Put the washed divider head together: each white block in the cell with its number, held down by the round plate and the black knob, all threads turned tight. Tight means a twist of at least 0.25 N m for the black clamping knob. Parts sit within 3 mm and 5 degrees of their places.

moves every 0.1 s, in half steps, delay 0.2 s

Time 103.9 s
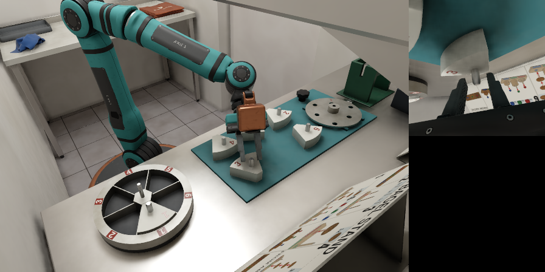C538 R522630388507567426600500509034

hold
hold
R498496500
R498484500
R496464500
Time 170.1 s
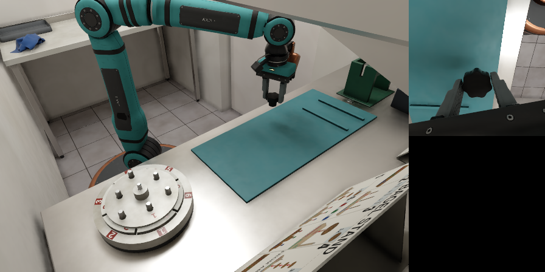C538 R544621449501600501421500561046

R379490393498474501500
R379490393498474501500
R381490392498474501500
R381490392498476501500
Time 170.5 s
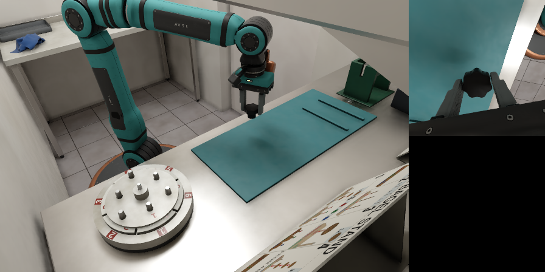C538 R525619431501600501412500548046

R380490392498476501500
R380490392499476503500
R378490392497474503500
R380490392497474503500
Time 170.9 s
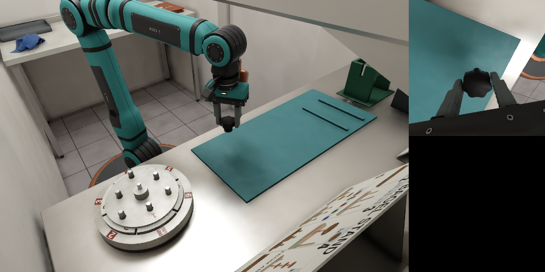C538 R505618413501600501406501535046

R381492391497474503500
R380492391499474502500
R382492392498474502500
R381490392498474502500
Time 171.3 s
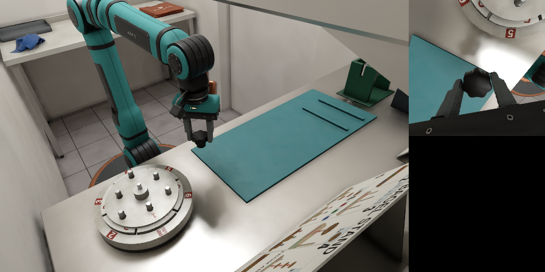C538 R485616395501600501402501520046

R384490394498476502500
R391490401498478502500
R405492413498480502500
R425494434498484502500
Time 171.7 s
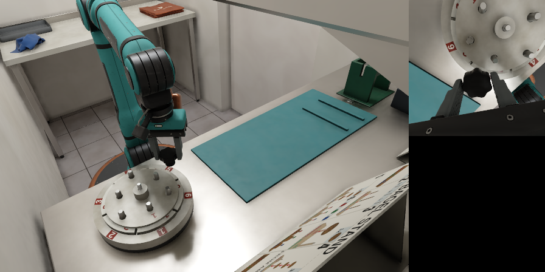C538 R466615377501600501400501505046

R446494454498488502500
R469498473
hold
hold
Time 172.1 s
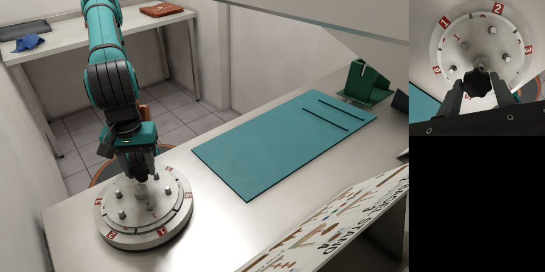C538 R452614365501600501400501495046

hold
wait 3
R502498504
hold
hold
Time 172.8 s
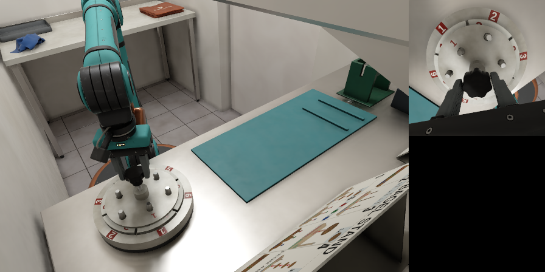C538 R451614363500600500400500494046

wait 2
R498500502
R498506504
R498510504
R498510504
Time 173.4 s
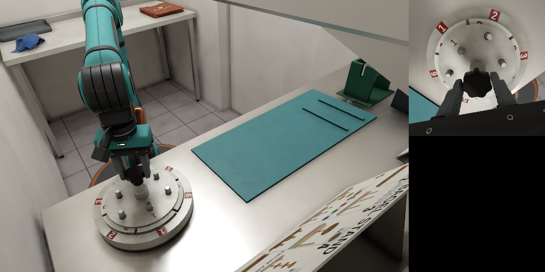C538 R451614363500600500400500494046

R498512502
R498512502
R500514502
R500514502
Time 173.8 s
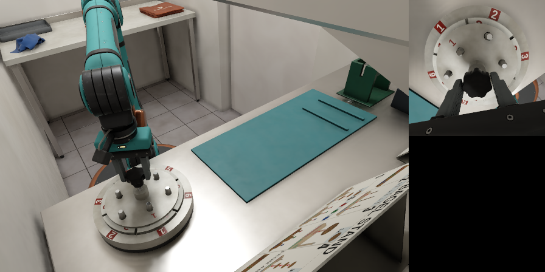C538 R451616363500600500400500494046

R500510502498500500500
R500506502498506500500
R500502502498536500500
R498500502500572500500
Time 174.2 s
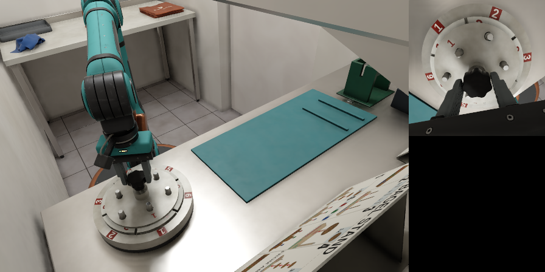C538 R451619363500600500400500494046

R498500502500608500500
R498500502500628500500
R499500502500638500500
R498500501500640500500
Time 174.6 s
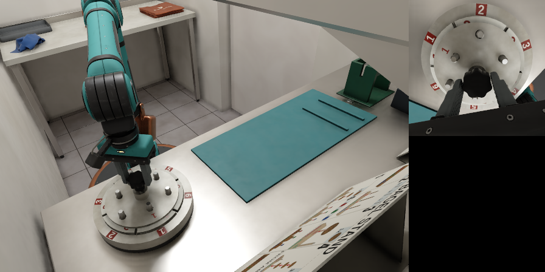C538 R451620363500600500404500527046

R498500501500640500500
R499500502500640500500
R499500502500642500500
R499500502500642500500
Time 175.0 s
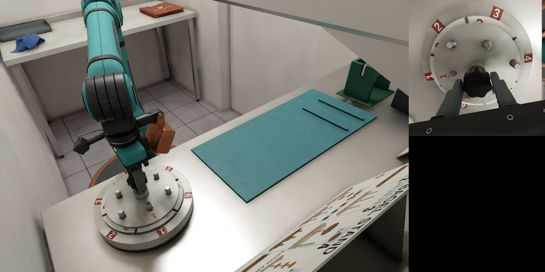C538 R451620363500600500453500588046

R498500502500642500500
R498500502500642500500
R499500503500642500500
R499500503500642500500
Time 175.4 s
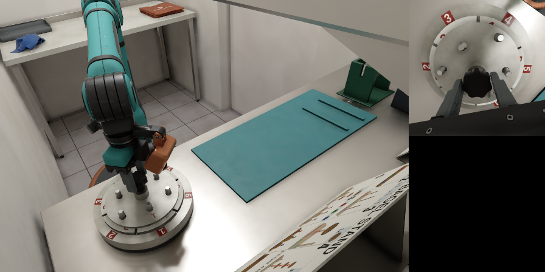C538 R451620364500600500533500595046

R500500503500640500500
R499500502500640500500
R499500502500642500500
R500500502500642500500
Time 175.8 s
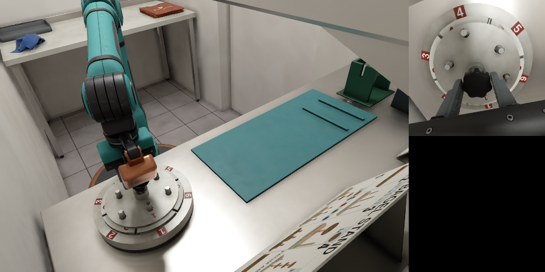C538 R451620364500600500592500540046

R500500502500642500500
R498500502500642500500
R499500503500642500500
R498500501500642500500
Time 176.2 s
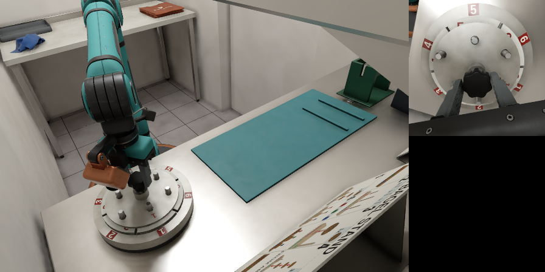C538 R451620364500600500592500460046

R499500501500642500500
R499500502500642500500
R499500502500640500500
R500500502500640500500
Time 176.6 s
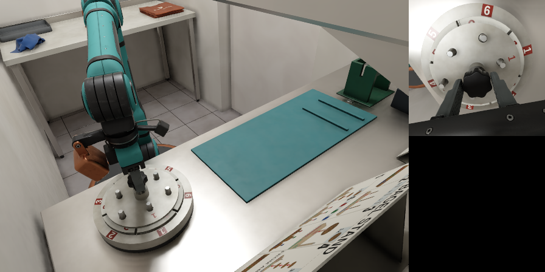C538 R451620364500600500533500405046

R498500502500636500500
R498500501500628500500
R498500501500604500500
R498500501500576500500
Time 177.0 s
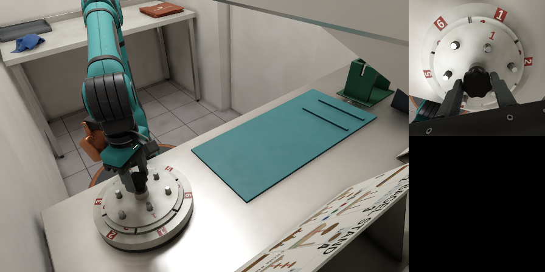C538 R451620363500600500453500412046

R499500501500544500500
hold
hold
hold
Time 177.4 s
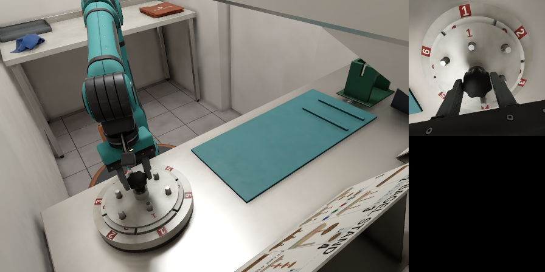C538 R451620363500600500416500445046

hold
R499500502500500500514
hold
hold
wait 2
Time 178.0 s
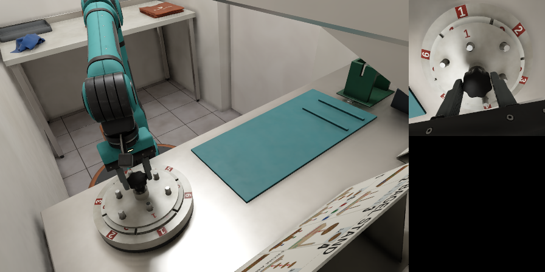C538 R451620363500600500414500448046

hold
R499496502500480500500
R499496502500446500500
R499498502500408500500
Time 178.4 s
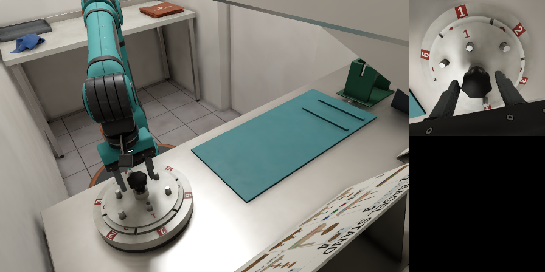C538 R451620363500600500415500448060

R500498503500380500500
R500498503500366500500
R499498503500360500500
R499498503500360500500
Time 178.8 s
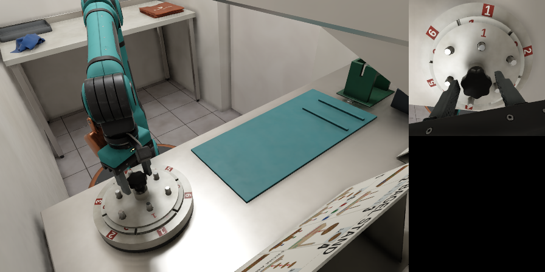C538 R451620363500600500452500412060

R500498502498358500500
R500498504498358500500
R499498504498358500500
R498498504500360500500
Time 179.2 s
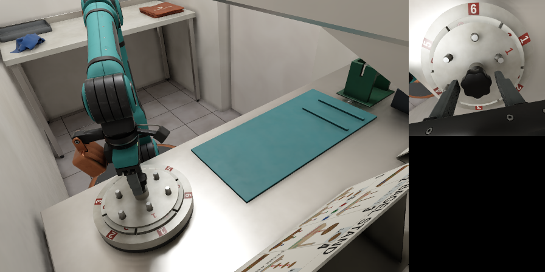C538 R451620363500600500532500405060

R499498502500360500500
R500498503500360500500
R499498503499358498500
R499496503499358498500
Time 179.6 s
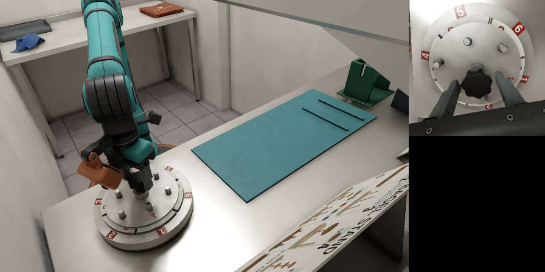C538 R451620364500600500591500459060

R498496502500358500500
R498498502500358500500
R499498502500358500500
R499498502500360500500
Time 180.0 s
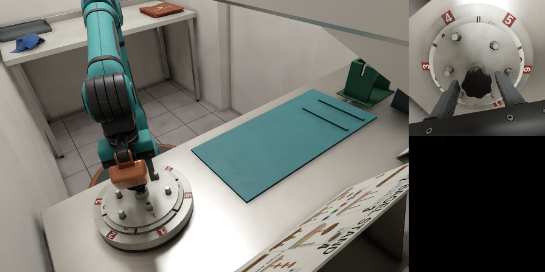C538 R451620364500600500592500539060

R499498502500360500500
R498498501500360500500
R498498501500358500500
R498498500500358500500
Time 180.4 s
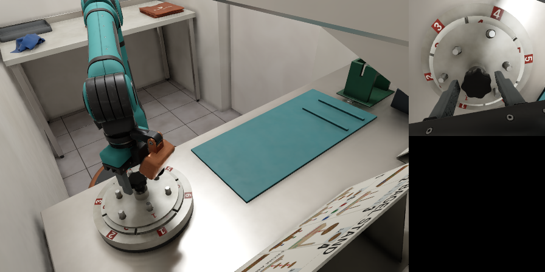C538 R450620364499600500534500594060

R500498500500358500500
R500498502500358500500
R499498502500358500500
R499498502502362501500
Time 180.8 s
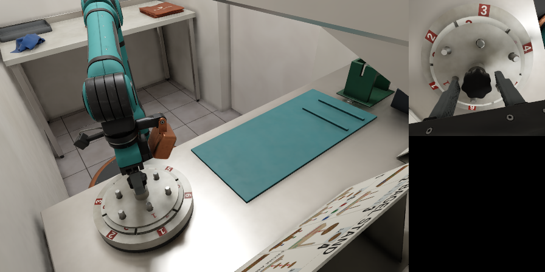C538 R450620363500600499453500588060

R500498500501368501500
R501498502500384500500
R501498502500410500500
R500498502500440500460
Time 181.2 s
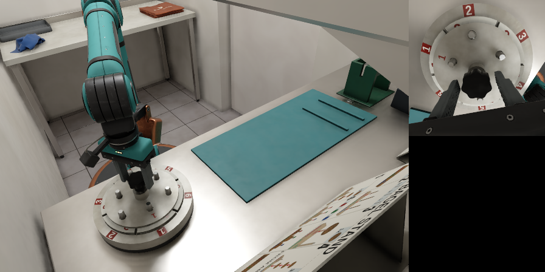C538 R450620363500600500404500528060

R500498502500470500460
R500498502500488500460
R498498502500498500490
R498498502500520500490
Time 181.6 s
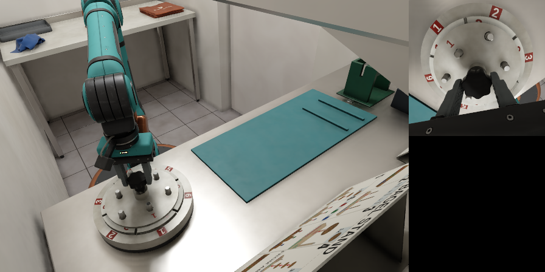C538 R451620363500600500400500494046

R498498502500554500490
R498498502500592500500
R498498502500618500500
R498498502500634500500
